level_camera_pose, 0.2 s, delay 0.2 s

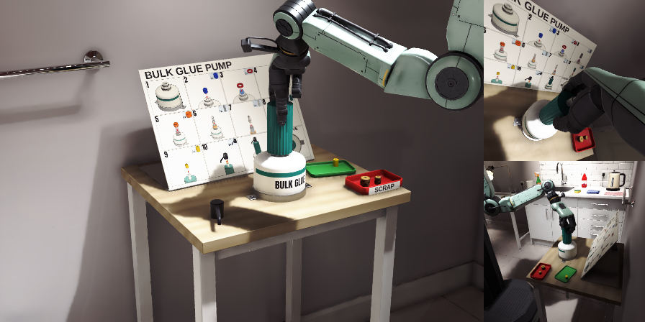R 83 414 1466, 0 100 -1, 0 1 100, 50, tips 19 21 149, 31 90 150, 8 89 150, -13 51 68. Camera 607, 0 34 94, 100 1 0
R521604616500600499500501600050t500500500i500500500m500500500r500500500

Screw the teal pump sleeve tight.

R520603617500600500556500583035t503516498i499491499m500492498r500501499
